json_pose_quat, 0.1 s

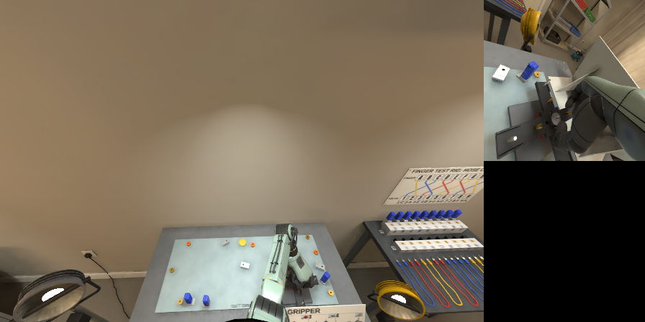R 467 -232 120, -10 10 -99, -71 -71 0, 20, tips 22 29 129, 23 84 131, 8 53 90, -13 49 80. Base. Camera 117 6 1068, 80 5 -60, 7 -100 0
{"arm": {"position": [0.467, -0.232, 0.120], "rotation": [0.027, -0.921, 0.383, 0.065], "gripper": 0.020, "thumb": [0.022, 0.029, 0.129], "index": [0.023, 0.084, 0.131], "middle": [0.008, 0.053, 0.090], "ring": [-0.013, 0.049, 0.080]}, "base": [0.000, 0.000, 0.000]}

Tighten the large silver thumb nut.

{"arm": {"position": [0.468, -0.232, 0.120], "rotation": [0.027, -0.921, 0.383, 0.066], "index": [0.023, 0.084, 0.132], "ring": [-0.014, 0.049, 0.079]}}
